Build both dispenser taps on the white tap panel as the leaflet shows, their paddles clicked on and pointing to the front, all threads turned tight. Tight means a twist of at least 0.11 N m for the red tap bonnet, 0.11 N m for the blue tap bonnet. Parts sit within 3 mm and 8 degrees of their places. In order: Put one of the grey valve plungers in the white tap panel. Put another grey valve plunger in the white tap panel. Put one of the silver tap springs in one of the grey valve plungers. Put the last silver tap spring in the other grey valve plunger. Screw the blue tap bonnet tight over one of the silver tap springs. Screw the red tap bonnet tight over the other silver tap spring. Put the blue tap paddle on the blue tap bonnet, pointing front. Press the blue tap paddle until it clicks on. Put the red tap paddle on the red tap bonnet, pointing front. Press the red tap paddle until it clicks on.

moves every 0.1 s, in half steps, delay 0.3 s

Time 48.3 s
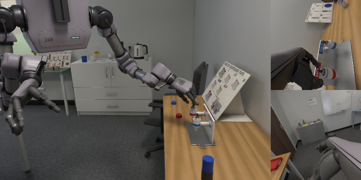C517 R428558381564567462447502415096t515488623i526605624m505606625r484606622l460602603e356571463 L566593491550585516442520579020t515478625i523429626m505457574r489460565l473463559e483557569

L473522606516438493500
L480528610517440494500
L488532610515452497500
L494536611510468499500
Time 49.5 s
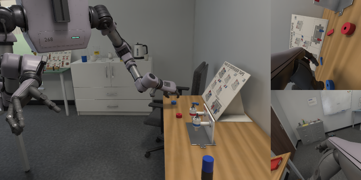C517 R428558381564567462447502415096t515488623i526605624m505606625r484606622l460602603e356571463 L556611561530574560405517527028t515483625i523423626m505457574r489460566l473463559e477537595

L502512508
hold
hold
hold
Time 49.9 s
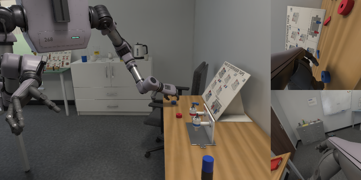C517 R428558381564567462447502415096t515488623i526605624m505606625r484606622l460602603e356571463 L558619571530574560405517527028t515483625i523423626m505457574r489460566l473463559e477535596

L503506504502500501500
L506514510
L507520513
L508522514500498500500
L507518513
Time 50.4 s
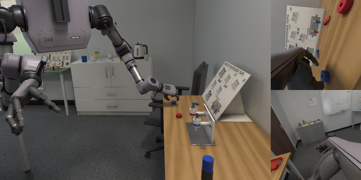C517 R428558381564567462447502415096t515488623i526605624m505606625r484606622l460602603e356571463 L558620571530574560405516527028t515483625i523423626m505457574r489460566l473463559e477536596

L505516512t500496500i499503500
L504510509t500493500i499507500
L503506504
Lt500494500i499507500
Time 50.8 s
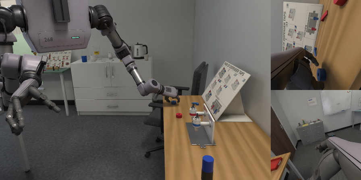C517 R428558381564567462447502415096t515488623i526605624m505606625r484606622l460602603e356571463 L560624574529574560405516526028t515483625i523423626m505457574r489460566l473463559e476539594

Lt500495500i499507500
Lt501499499i500503499
Lt501493498i499508497m500500499
Lt502486496i499514495m500500497r500500497l500500498
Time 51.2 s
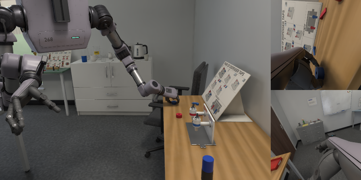C517 R428558381564567462447502415096t515488623i526605624m505606625r484606622l460602603e356571463 L560626575529574560405516526018t515477625i523430626m505457574r489460566l473463559e476540593

Lt502481495i499517495
L500498500m500500497r500500497l500500497
L499484497m500500497r500500497
L501468489m500500497l500500498
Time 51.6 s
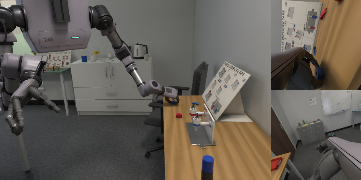C517 R428558381564567462447502415096t515488623i526605624m505606625r484606622l460602603e356571463 L560626575529574560405516526016t515476624i522432625m505456573r489460565l473463559e476540593

L502450467500502500500m500500497r500500497l500500498
L502438442
L501436419500504500500i499517495m500500497r500499497l500499498
L503442403501506498500
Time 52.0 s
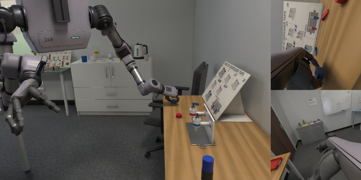C517 R428558381564567462447502415096t515488623i526605624m505606625r484606622l460602603e356571463 L560622574529574560405516526015t514475624i522432625m505456569r489460561l473463556e478537595

L503448395503508499500m500500497r500499498l500499498
L504454393502510501500
L505458391500510500500t504483496m500499498r500499499l500499498
L505460391498510499500
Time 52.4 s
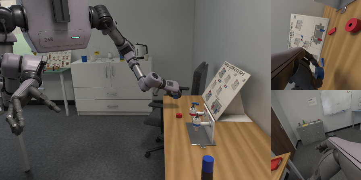C517 R428558381564567462447502415096t515488623i526605624m505606625r484606622l460602603e356571463 L561608557532574559406517530015t514475624i522432625m505456566r488459558l473462553e482536594

L503460390500510500500
L504460388500510500500
L507464387498512499500
L507468392500510500500
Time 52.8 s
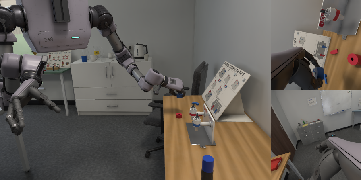C517 R428558381564567462447502415096t515488623i526605624m505606625r484606622l460602603e356571463 L562599533536574557408516537016t514475624i522433625m505456563r488458557l472461551e478550582

L506468389500510500500
L507470387500510500500
L506472385499508497500
L506476385498506499500
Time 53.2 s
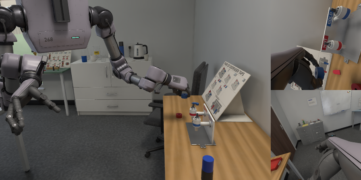C517 R428558381564567462447502415096t515488623i526605624m505606625r484606622l460602603e356571463 L563591508540574554412516544016t514475624i522432625m505455563r488458556l472461551e474565558

L505484384500506500500
L506492389
L505506404
L504520427
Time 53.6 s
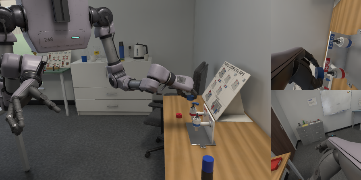C517 R428558381564567461447502415096t515488623i526605624m505606625r484606622l460602603e356571463 L565584483543574551414516549016t514475624i522432625m505455563r488458556l472461551e472570529

L502532460
L501532482
L500520496
hold
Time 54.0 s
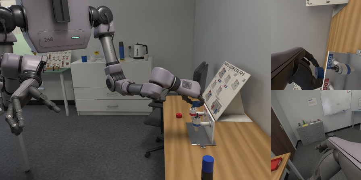C517 R428558381564567462447502415096t515488623i526605624m505606625r484606622l460602603e356571463 L566585461544574551415516550016t514475624i522432625m505455563r488458556l472461551e471568509

hold
hold
hold
L500508500498502499500
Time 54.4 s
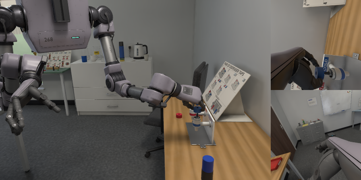C517 R428558381564567462447502415096t515488623i526605624m505606625r484606622l460602603e356571463 L566590459544574551415516550016t514475624i522432625m505455563r488458556l472461551e471568507

L498514499
L498520499
L499524497
L500524500
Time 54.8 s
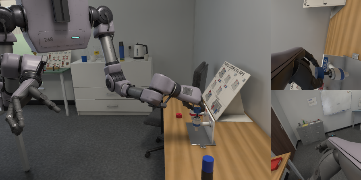C517 R428558381564567462447502415096t515488623i526605624m505606625r484606622l460602603e356571463 L566591459545574550416517551016t514475624i522432625m505455563r488458556l472461551e471568508

L500520500
L500516500
L500512500499502502500
L499508502499520502500
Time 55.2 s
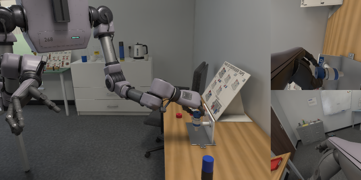C517 R428558381564567462447502415096t515488623i526605624m505606625r484606622l460602603e356571463 L565596459545574550416517551016t514475624i522432625m505455563r488458556l472461551e470568508

L498504504500542500500
L496506507500564500500
L497506510500580500500
L499504511499582502500
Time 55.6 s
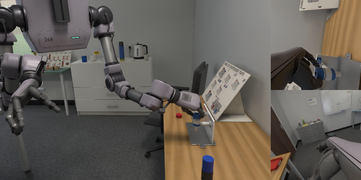C517 R428558381564567462447502415096t515488623i526605624m505606625r484606622l460602603e356571463 L566598459550575545421517559016t513476624i522433625m505455563r488458556l472461551e470569511

L500504509499580502500t505484496i499514496r500499499l500499500
L501504507498570499500t502493499i499506499
L502504505498558499500t499500500i500499500r500501500l500501500
L501502503499538502500t499501500r500501501l500501500
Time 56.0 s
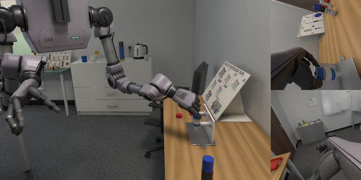C517 R428558381564567462447502415096t515488623i526605624m505606625r484606622l460602603e356571463 L565598459566575511466517593016t513476624i522433625m505455563r488458556l472461551e470571532

L502500501i500499500
L503498499493496517500t500501500
L506498501486484538500t500502500i500498500
L511496504479474555500t501505500i500495500m500500502r500500501l500500501
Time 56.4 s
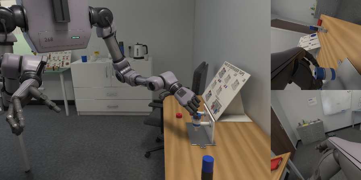C517 R428558381564567462447502415096t515488623i526605624m505606625r484606622l460602603e356571463 L566598459566574487500517599019t513477624i522432626m505455563r488458556l472461551e480566548

L512498507477470563500t502506500i501494500m500501505r500501505l500501504
L510504510477470563500t502504500m500502507r500501505l500501505
L511508513479472555500i500497500m500501507r500501506l500501505
L496506511485480535500t501500500m500500506r500501505l500501504
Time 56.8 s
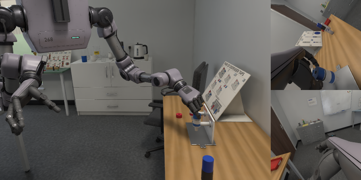C517 R428558381564567462447502415096t515488623i526605624m505606625r484606622l460602603e356571463 L566598460542590485479526594023t513481624i523429626m505455564r488458557l472461552e487563550

L475502509494490515500l500500503
L465502510498494504500l500500502
L468504517500492500500t500499500m500500501r500500501
L477502526501488498500i499505499l500500501
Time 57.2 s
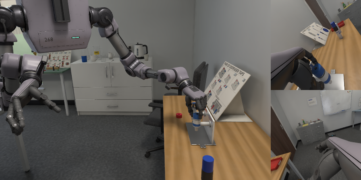C517 R429558381564567462447502415096t515488623i526605624m505606625r484606622l460602603e356571463 L565599462513596477454526585029t515483624i523423626m505457573r489460564l473462558e495559554

L489502533501486498500i499507499
L503502536501484498500i499509499
L520502534503480499500i499509499
L537502525503476499500i499506500
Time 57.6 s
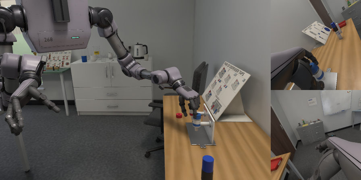C517 R428558381564567462447502415096t515488623i526605624m505606625r484606622l460602603e356571463 L559600465514596477448527581030t515483624i524419626m505457574r489460566l473462559e489559558

L540500506503474499500i500498501
L528502483503474499500i500494501
L516502470501474498500i501492501
L507502463500476500500i501487502
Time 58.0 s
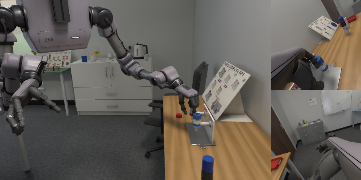C517 R429558382564567462447503415096t515488623i526605624m505606625r484606622l460602603e356571463 L563600471517596480436526572022t515483624i522433624m505457574r489460566l473462560e487559562

L495502456500476500500i501487502
L478500453498476499500i501489501
L467500461501478498500
L467500482501480498500
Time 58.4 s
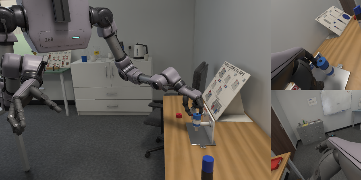C517 R429558382564567462447503415096t515488623i526605624m505606625r484606622l460602603e356571463 L567600467520597484423525559025t515482624i523427625m505457574r489460566l473462560e484564551

L466500495501480498500i500502500
L468500508501480498500i500504500
L472502519500482500500i499507500
L485502531502486501500i499510500
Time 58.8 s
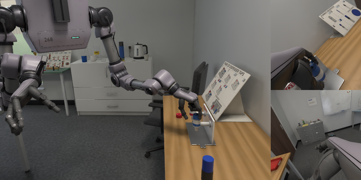C517 R428558381564567462447502415096t515488623i526605624m505606625r484606622l460602603e356571463 L560600460523597487414526545030t515482624i524417626m505457574r489460566l473462560e474569537

L503502540503486499500i499511500
L521504546504488500500i499509499
L533506536503492499500
L528502511500494500500i500495501
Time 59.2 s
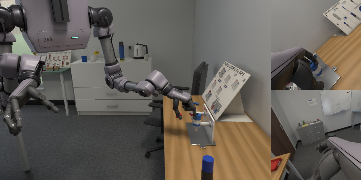C517 R428557380564567461447502415096t515488623i526605624m505606625r484606622l460602603e356571463 L554600461524596488410527535027t515483624i523424626m505457574r489460566l473462560e467571536

L513500498i501493501
Li501490501
Li501488501
Li501488501
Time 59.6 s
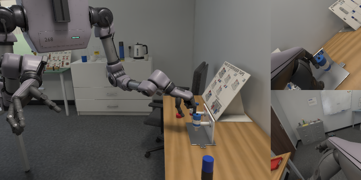C517 R429558381564567462447502415096t515488623i526605624m505606625r484606622l460602603e356571463 L559601469525597491408526530022t515482624i522434624m505457574r489460566l473462560e470570540

Li501487501
Li501487501
Li501486501
Li501487501
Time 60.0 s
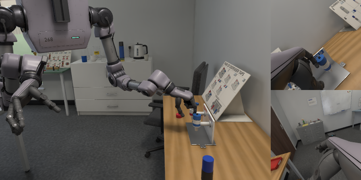C517 R428558382564567462447502415096t515488623i526605624m505606625r484606622l460602603e356571463 L559601469525597492408526529024t515482624i523430625m505457574r489460566l473462560e470570540

Li501487501
hold
hold
hold
